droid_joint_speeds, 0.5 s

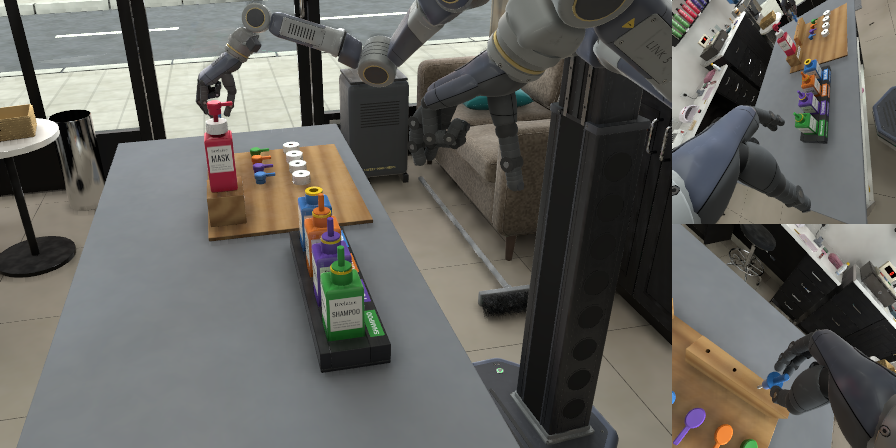R joints 57 53 -41 66 45 -73 -19, 578 -477 156, 0 0 -100, 100 1 0, 18, tips 15 29 124, 24 63 125, 6 62 125, -10 40 66, -22 39 59. L joints 85 82 -54 77 110 -108 -60, 381 446 351, 0 0 -100, -48 87 0, 96, tips 15 12 123, 23 -106 124, 6 -106 125, -10 -40 66, -21 -39 60. Torso joints 647. Base. Camera 683 1043 627, -22 -86 -46, -96 26 -3

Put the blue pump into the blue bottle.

[0.00, -0.02, 0.00, -0.02, -0.01, 0.03, -0.02, 0.96, 0.000, 0.012, 0.000, 0.000, -0.015, 0.000, 0.002, -0.017, 0.000, 0.000, 0.000, 0.000, 0.000, 0.000, 0.000, 0.00, 0.00, 0.00, 0.00, 0.00, 0.00, 0.00, 0.00, 0.000, 0.000, 0.000, 0.000, 0.000, 0.000, 0.000, 0.000, 0.000, 0.000, 0.000, 0.000, 0.000, 0.000, 0.000, 0.000, 0.000, 0.000, 0.000]
